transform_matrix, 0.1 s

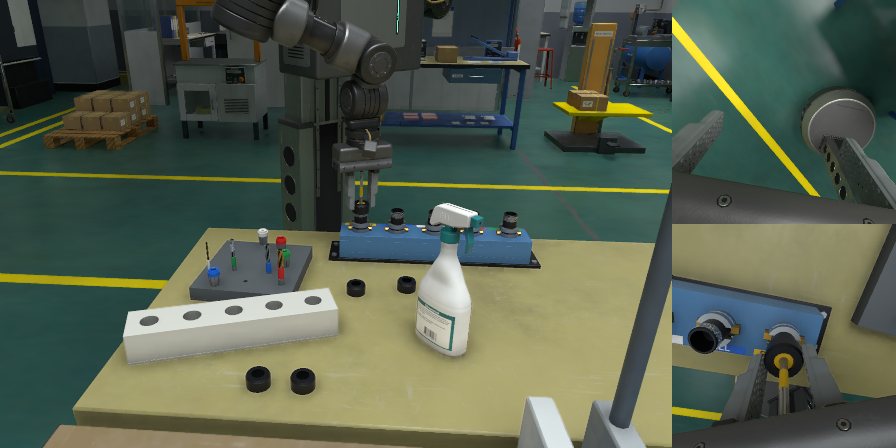R 415 -275 119, 0 0 -100, -31 -95 0, 34. L 375 509 441, 0 0 -100, 0 -100 0, 110. Base. Camera 1182 -933 503, -73 56 -39, 61 79 0
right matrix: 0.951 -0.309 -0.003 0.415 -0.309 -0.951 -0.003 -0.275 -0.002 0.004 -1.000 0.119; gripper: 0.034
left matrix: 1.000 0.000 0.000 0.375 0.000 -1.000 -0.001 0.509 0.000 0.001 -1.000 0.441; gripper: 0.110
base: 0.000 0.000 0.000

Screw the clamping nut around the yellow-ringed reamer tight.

right matrix: 0.675 -0.738 -0.001 0.417 -0.738 -0.675 0.002 -0.275 -0.002 -0.001 -1.000 0.119; gripper: 0.024
left matrix: 1.000 -0.001 0.000 0.375 -0.001 -1.000 -0.001 0.510 0.000 0.001 -1.000 0.441
